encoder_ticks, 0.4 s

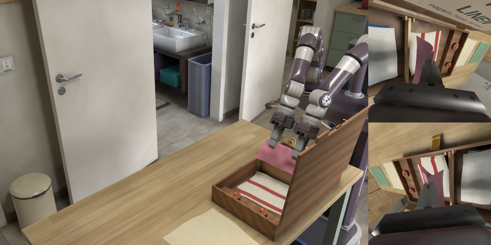R joints -21 33 11 86 -21 26 -52, 589 -29 189, 46 0 -89, -89 0 -46, 3. L joints -14 34 6 93 -17 21 -62, 591 79 188, 46 -1 -89, 89 0 46, 3. Torso joints 771. Base. Camera 1703 627 953, -61 -64 -47, -72 69 0
1815,2428,2173,3021,1806,2342,1453,3,1886,2432,2120,3103,1855,2289,1347,3,771,0,0,2048

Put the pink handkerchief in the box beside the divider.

1828,2499,2156,2941,1804,2339,1440,2,1896,2503,2105,3018,1856,2292,1334,6,771,0,0,2048
